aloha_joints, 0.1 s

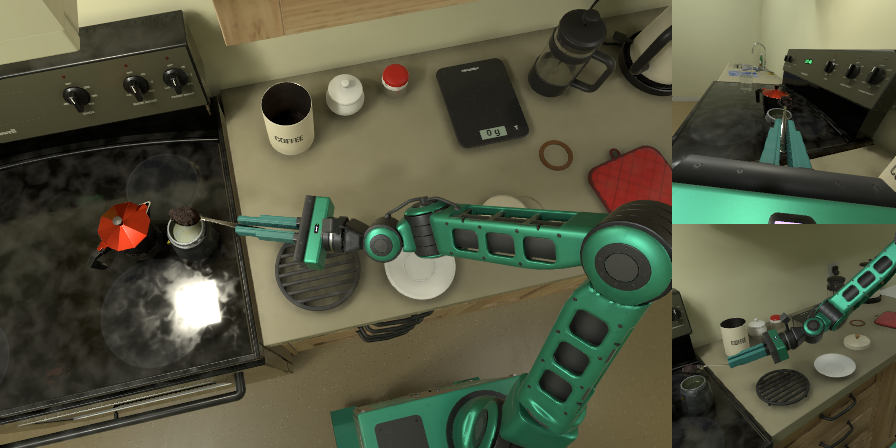R joints 33 31 61 131 -34 -19 126, 746 343 120, 37 91 -20, 93 -37 -1, 10. Camera 415 236 1023, 31 -7 -95, -22 -98 0
[0.581, 0.540, 1.058, 2.280, -0.587, -0.327, 2.199, 0.08]

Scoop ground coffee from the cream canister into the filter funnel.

[0.567, 0.548, 1.062, 2.280, -0.577, -0.321, 2.198, 0.00]
